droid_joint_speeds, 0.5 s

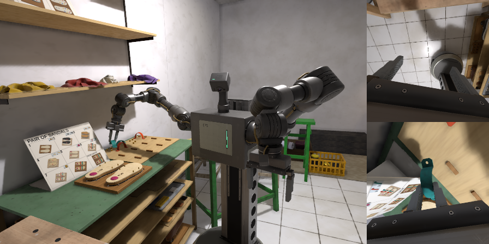R joints 15 116 -17 99 -68 18 24, 376 -674 133, 29 -8 -95, -93 23 -30, 25. L joints -25 137 29 105 -72 39 134, 456 439 191, 0 0 -100, 0 -100 0, 110. Torso joints 613. Base. Camera 1094 709 568, -70 -68 -22, -69 72 -5

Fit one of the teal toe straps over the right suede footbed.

[-0.28, 0.00, 0.50, 0.75, 0.10, -0.12, 0.42, 1.00, 0.00, 0.00, 0.00, 0.00, 0.00, 0.00, 0.00, 0.00, 0.000, 0.000, 0.000, 0.000]
